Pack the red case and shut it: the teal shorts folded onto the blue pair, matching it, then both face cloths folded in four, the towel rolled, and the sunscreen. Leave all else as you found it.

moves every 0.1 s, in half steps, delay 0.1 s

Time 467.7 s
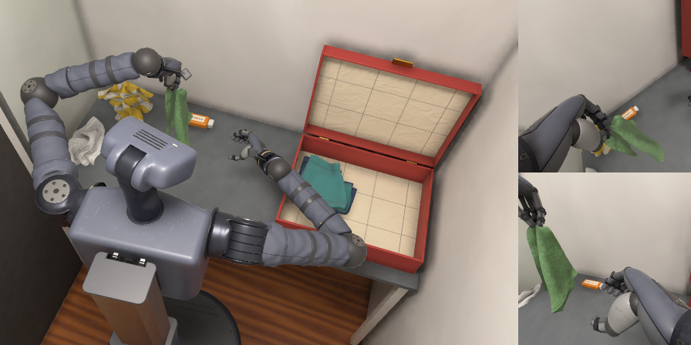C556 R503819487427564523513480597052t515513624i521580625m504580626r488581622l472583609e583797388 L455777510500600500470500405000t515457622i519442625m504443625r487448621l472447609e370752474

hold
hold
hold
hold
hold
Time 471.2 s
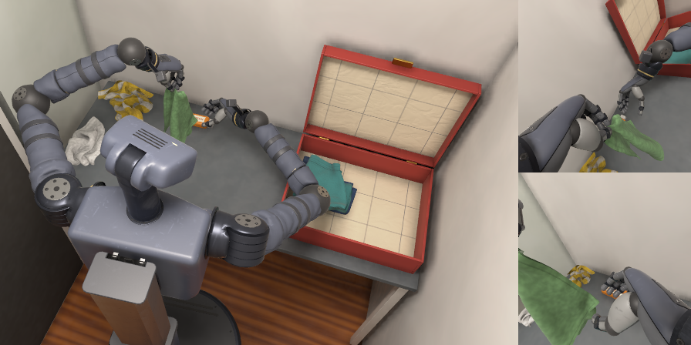C556 R478818516420560497496500600047t515516624i521578625m504578626r488578622l472580609e562798427 L454777510501600500426500433000t516457622i519441625m504443624r487448621l472447609e364757472

hold
hold
hold
hold
hold
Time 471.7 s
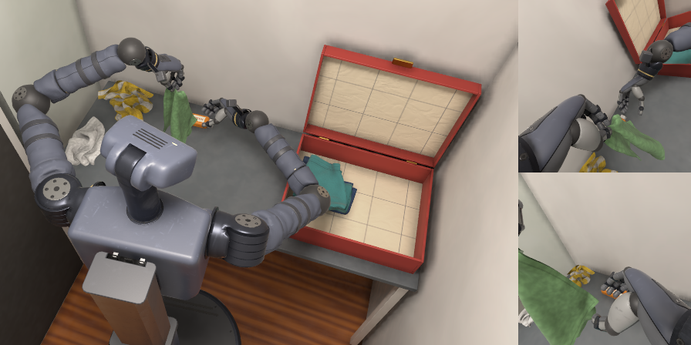C556 R478818516420560497496500600047t515516624i521578625m504578626r488578622l472580609e562798427 L454776510501600500426500432000t516457622i519441625m504443624r487448621l472447609e364757472

hold
hold
R494504502500494500500
R484510505500490500500
R475516509502484499500
R471520510502480499500
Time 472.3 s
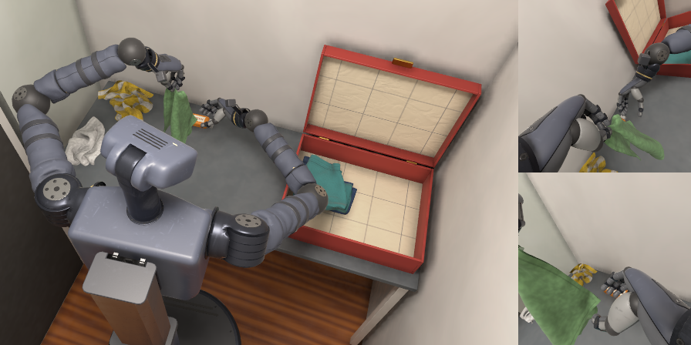C556 R475820517421560491489500599047t515516624i521578625m504578626r488578622l472580609e558799429 L454776510501600500426500432000t516457622i519441625m504443624r487448621l472447609e364757472

R469522508500482500500
R469522504500486500500
R476518499
R483512497500498500500
R491508497
